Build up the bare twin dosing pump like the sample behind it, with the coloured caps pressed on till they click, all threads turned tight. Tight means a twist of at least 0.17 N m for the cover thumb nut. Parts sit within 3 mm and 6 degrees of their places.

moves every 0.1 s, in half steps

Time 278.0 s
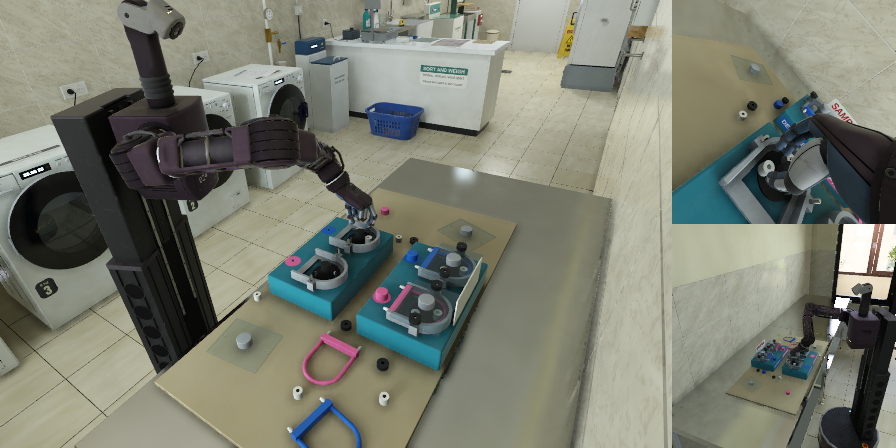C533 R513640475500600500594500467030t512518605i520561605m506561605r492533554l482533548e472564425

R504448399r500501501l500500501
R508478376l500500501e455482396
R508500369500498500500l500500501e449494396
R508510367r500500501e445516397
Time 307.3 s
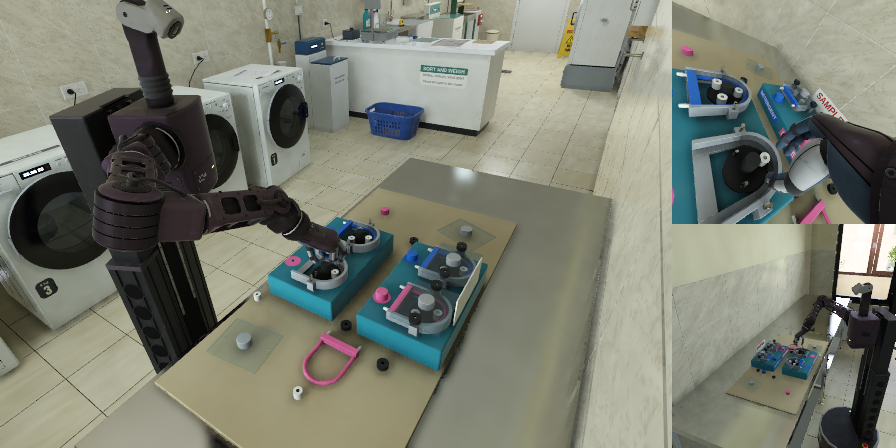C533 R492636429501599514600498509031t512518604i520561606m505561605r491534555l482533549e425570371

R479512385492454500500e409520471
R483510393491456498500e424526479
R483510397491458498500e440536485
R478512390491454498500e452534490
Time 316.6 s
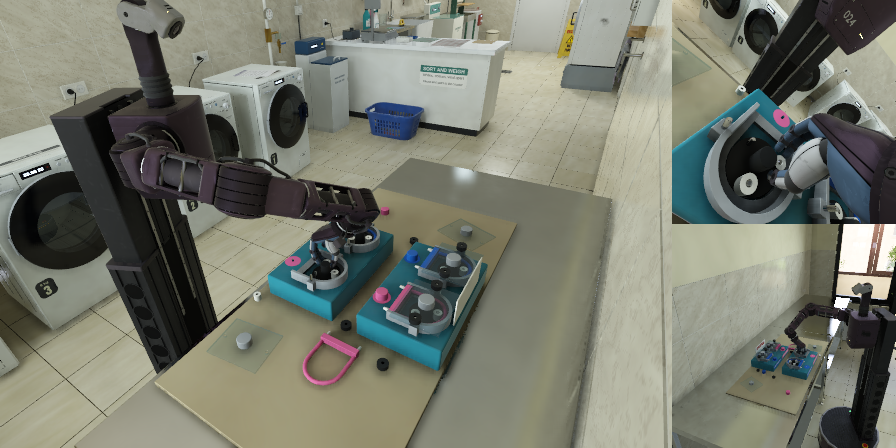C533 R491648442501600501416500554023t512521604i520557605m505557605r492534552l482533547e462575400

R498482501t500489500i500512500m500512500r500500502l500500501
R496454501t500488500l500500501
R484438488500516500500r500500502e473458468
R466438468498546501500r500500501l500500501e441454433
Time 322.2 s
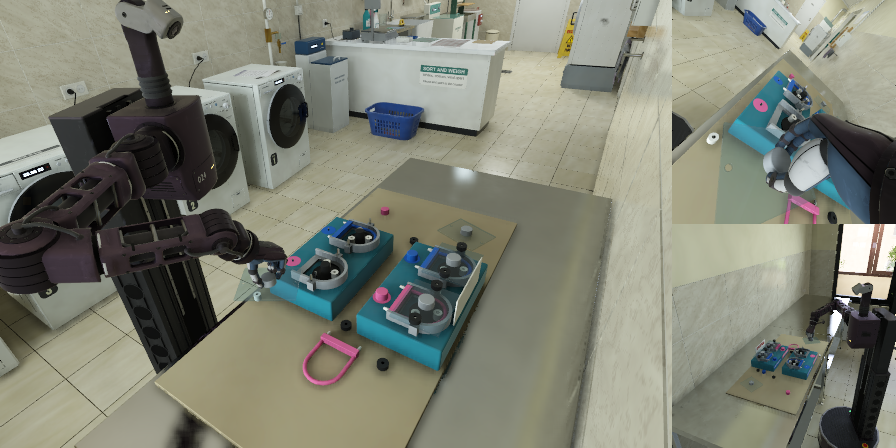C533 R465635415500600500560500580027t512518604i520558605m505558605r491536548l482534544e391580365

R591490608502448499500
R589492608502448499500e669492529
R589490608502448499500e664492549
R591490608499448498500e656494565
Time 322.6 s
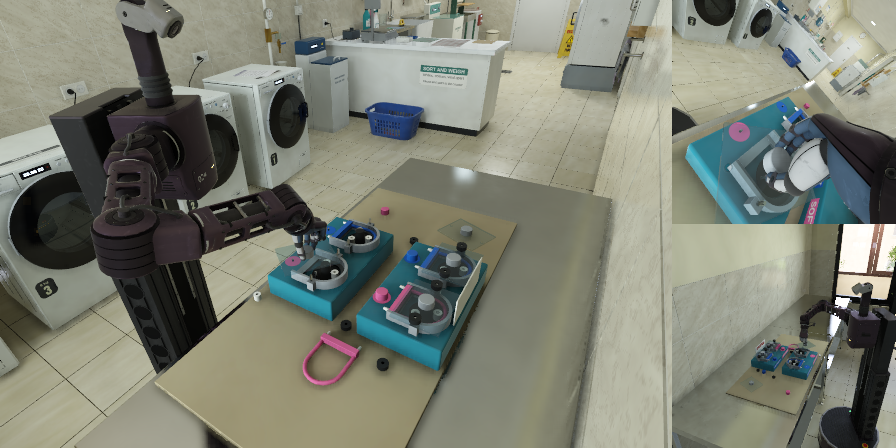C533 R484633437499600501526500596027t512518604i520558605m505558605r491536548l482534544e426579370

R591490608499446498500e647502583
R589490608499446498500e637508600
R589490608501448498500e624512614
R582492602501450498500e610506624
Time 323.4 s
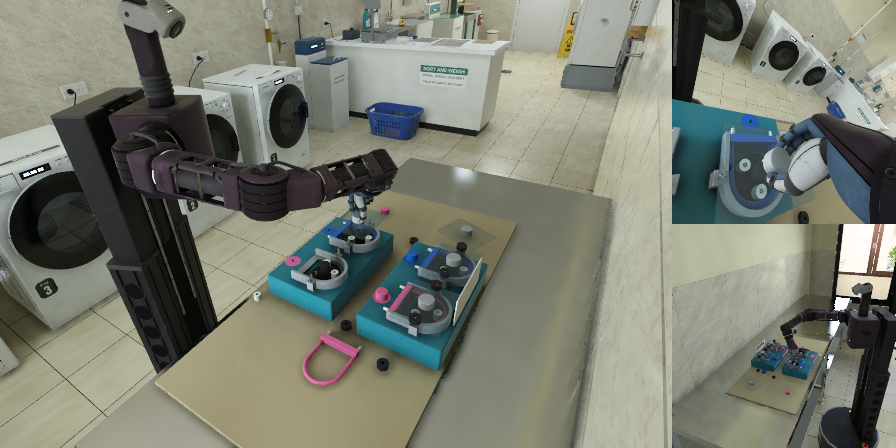C533 R512634470500600501467499594027t512518604i520558605m505558605r491536548l482534544e468582411

R504520507499494498500
R501512502
R500506500
hold
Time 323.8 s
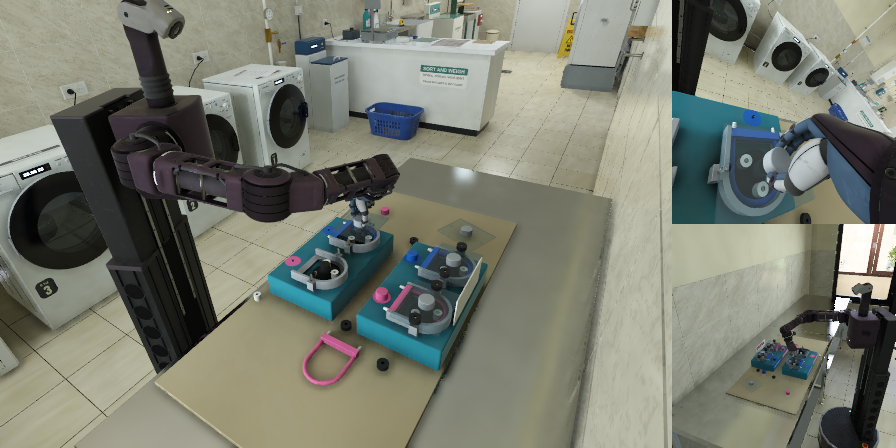C533 R513636470500600501466500594027t512518604i520558605m505558605r491536548l482534544e469584413

hold
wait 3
R494498502
hold
hold
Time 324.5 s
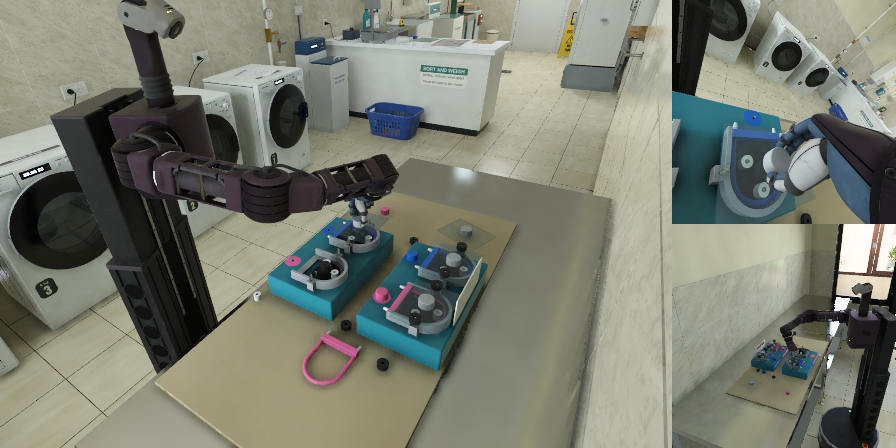C533 R512636470500600500466500594027t512518604i520558605m505558605r491536548l482534544e469584412

hold
R499502502
R499506502
R499508502
R499506502
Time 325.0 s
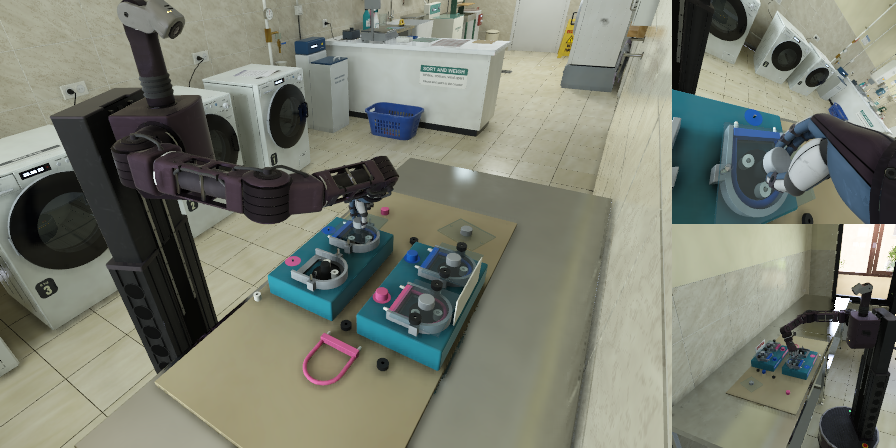C533 R512637470500600500466500594027t512518604i520558605m505558605r491536548l482534544e469585412

R499508502
R499508502
R499506502
hold
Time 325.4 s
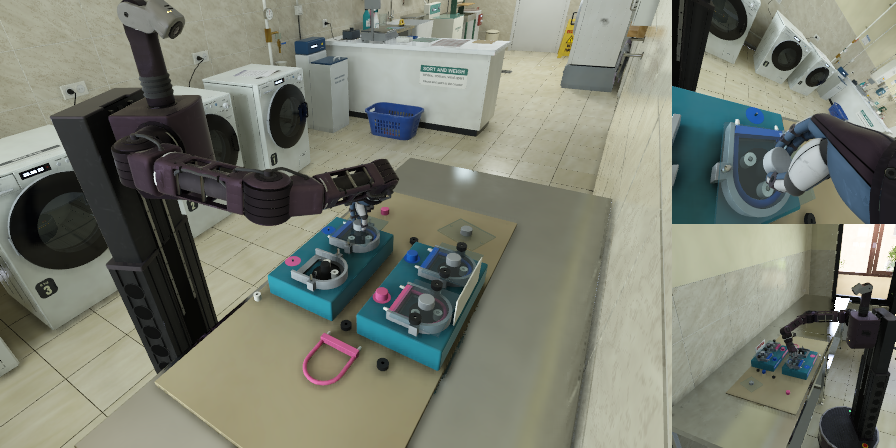C533 R513639470500600501466500594027t512518604i520558605m505558605r491536548l482534544e469586413

hold
hold
R499508502
R499518502t501506499i499497499m500497499
R497518503t500502500i500499500m500499500
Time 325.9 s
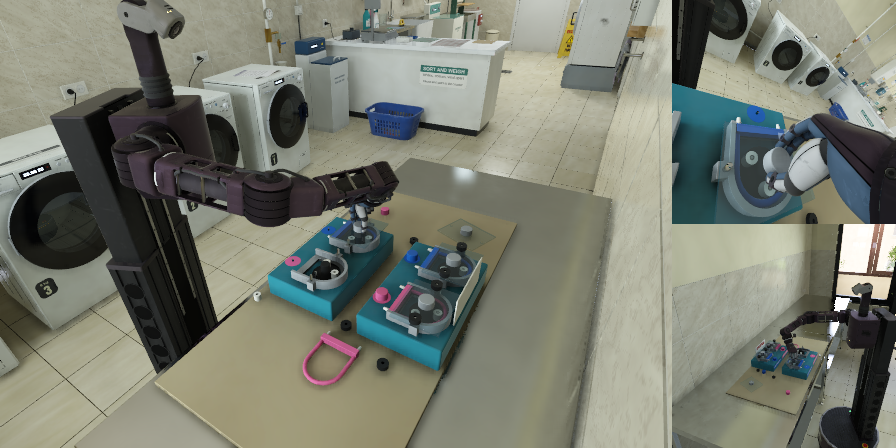C533 R513641470500600500466500594027t513518604i520558605m505558605r491536548l482534544e469587413

R497510503t500499500i500501500m500501500
Rt500497500i500503500m500503500
Rt500495500i500505500m500505500
R499498502t500494500i500507500m500508500r500500501l500499502
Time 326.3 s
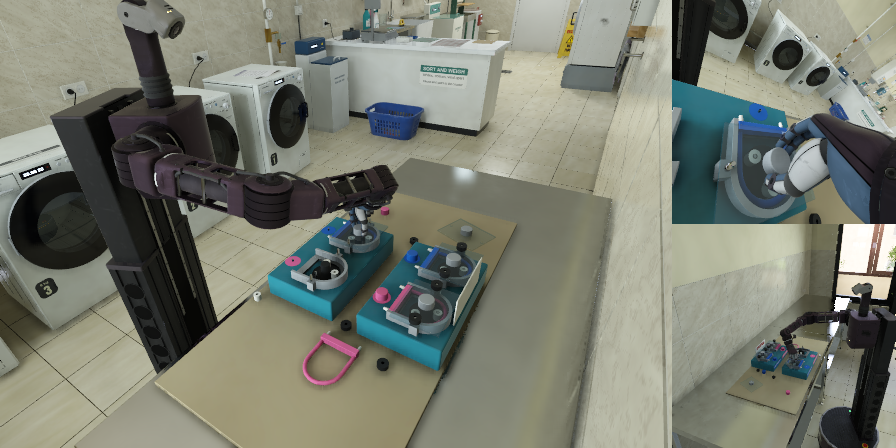C533 R512643470500600500466500594033t512515604i520561605m505561605r491536548l482534544e469588413

Rt500497500i500505500m500506500r501497503l500499503
Rm500503500r501498504
Rt500501500r500500502l500500503
Rr500500502
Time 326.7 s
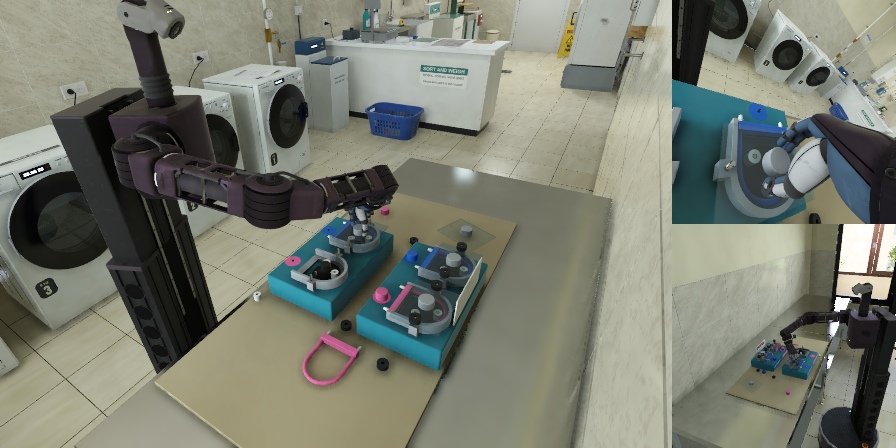C533 R513643470500600500466500594042t512512604i520566605m505566605r492534551l481533547e469588413

R499470498500508500500t500504500i500498500m500498500r500500504l501500502
R501420487500518500500t501508499i499496499m500496499r500500501l501500500e489450468
R503404456500536500500t500503500i500499500m500498500r500500502l501500501e473438437
R505438410500558500500t500498500e453458409
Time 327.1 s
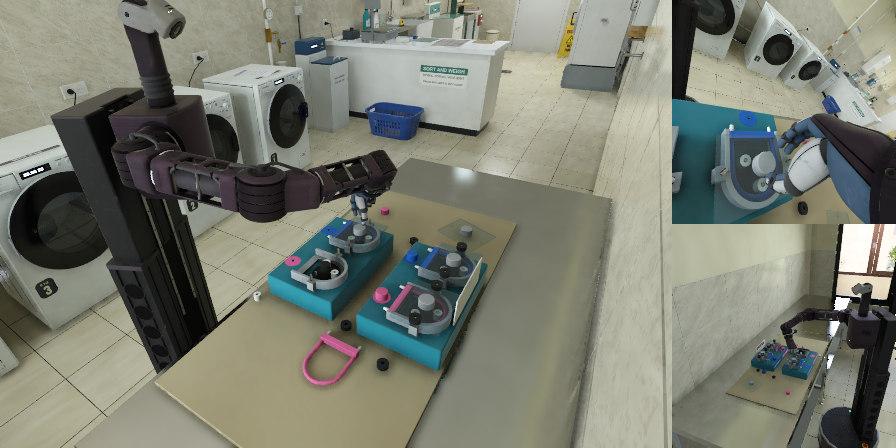C533 R513631466501600500478500598033t513518604i520564605m505563605r492534554l482533549e467580407

R508484376501572502500e433484396
R512508360501578502500e423490401
R514514360500578500500
R511516364498578501500
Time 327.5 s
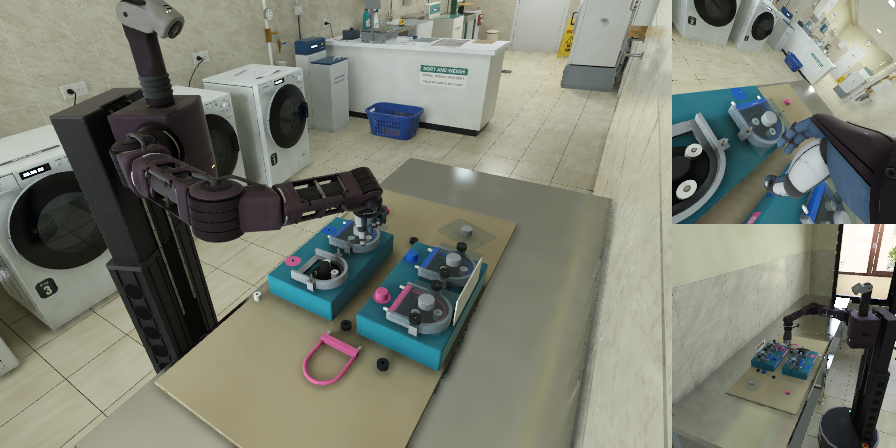C533 R515630443500600501524499597038t513514604i520565605m505564605r492534555l482533550e452578387

R510516362498578501500
R511514364500578500500e435494451
R512514362500578500500e444492461
R512514362498578501500e453490471
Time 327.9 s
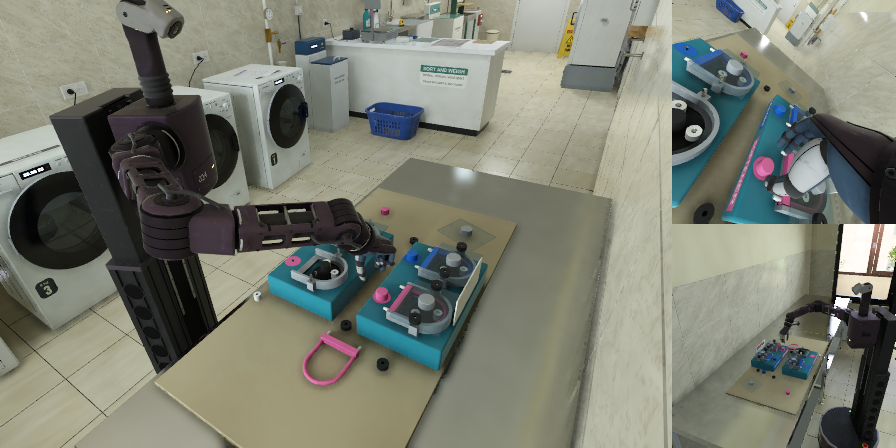C533 R518633411500600501576499565038t513514604i520565605m505564605r492534555l482533550e439577377

R512520362498578501500e463494479
R512528366498578501500
R509546394498572501500
R506572436498564501500
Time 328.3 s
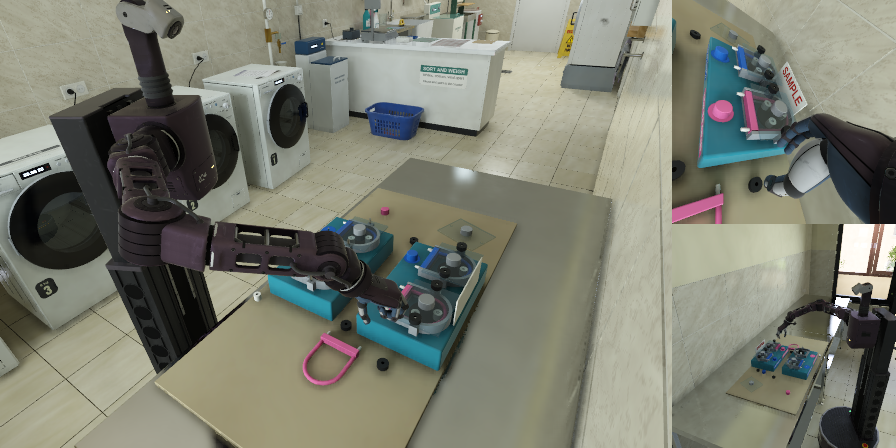C533 R520639384499600501598500517038t513514604i520565605m505564605r492534555l482533550e434577374

R504580476498546499500
R501568498498524499500
R499548504498510501500
R499530504
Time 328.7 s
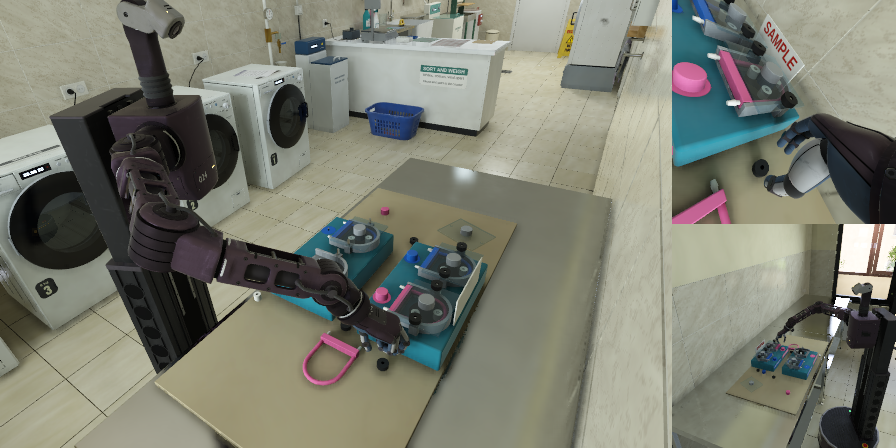C533 R520653381500600500600500496038t513514604i520565605m505564605r492534555l482533550e437581376

R499516502
hold
hold
hold
hold
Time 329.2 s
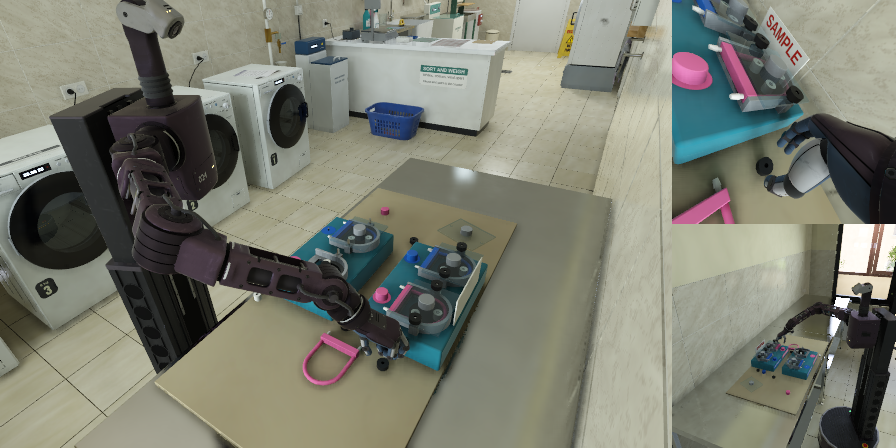C533 R520655381499600500600501495038t513514604i520565605m505564605r492534555l482533550e437582376

R499514504e507504504
R501530504499498498500e510510508
R501538504
R501536504t500505500i500495500m500495500
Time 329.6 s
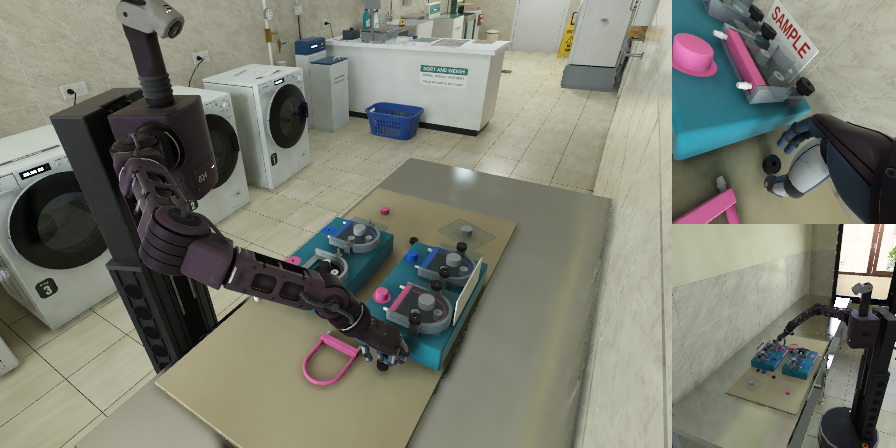C533 R521661381500600500600500496038t513514604i520565605m505564605r492534555l482533550e439584377

R501528504
R499518502i500495500m500495500
Rt500503500i500495500m501495500
Rt500503500i500495500m501495500
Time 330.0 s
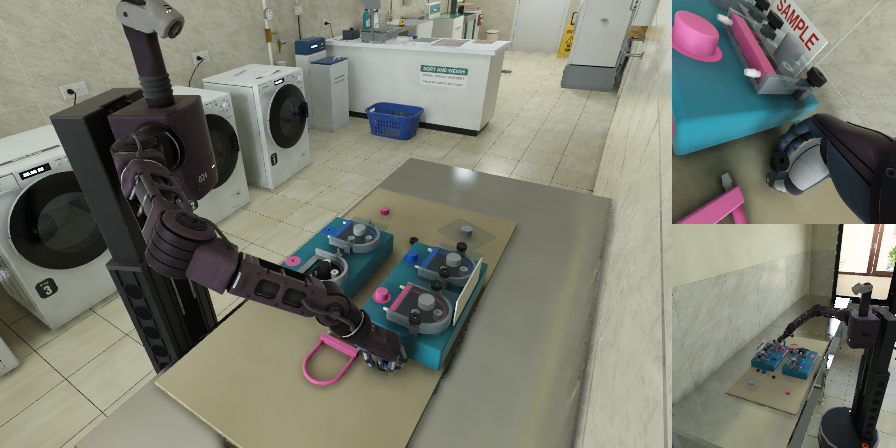C533 R521665381500600500600500496027t513519604i520559605m505558605r492534555l482533550e440586378

R499498502t500503500i500495500m500495500
Rt500503500i500495500m500494500
Rt500504500i500495500m500494500
Rt500499500i500495500m500500499
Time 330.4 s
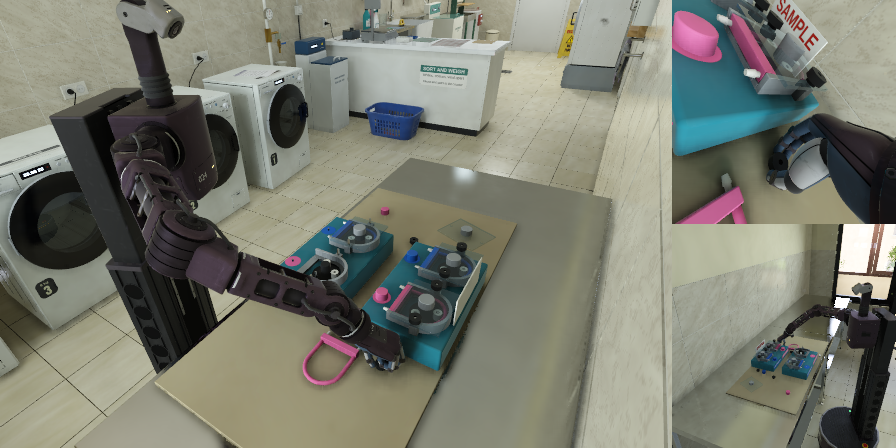C533 R521665381500600500600500496020t513520605i520552606m506552606r492534555l482533550e440586378

Rt500501500i499499500m500498499
Rt500508498i499498499m499495498
Rt501513497i499496498m499493498r500500497l500500498
Rt501511497m500495498
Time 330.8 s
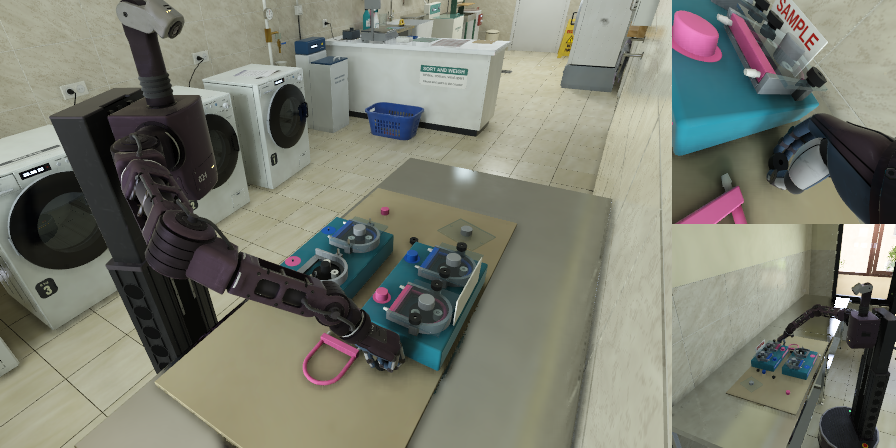C533 R521665381500600500600500496018t513521604i520552605m505552606r492534554l482533549e440586378

Rt501511498m500494498
R499470502i499495499r500500498l501500498
R499422502r500500498
R499384502r500500498l500500498e471444479
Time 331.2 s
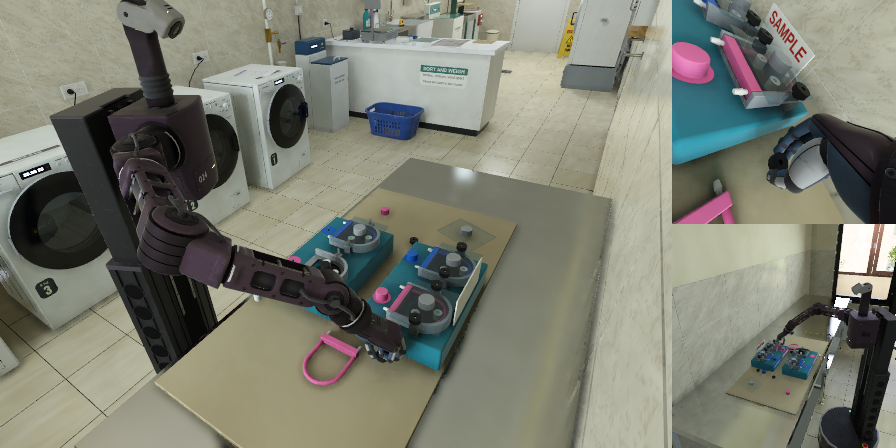C533 R521655381500600500600500496018t513521604i520552606m505552606r492534551l483533546e438583377

R497372503t500512497i499495498r500500498l500500498e471440483
R497382503t500513497i499494498m500493497r500500498
R499400502t501515496r500501498l500501498
R499432502i499493498m500492497
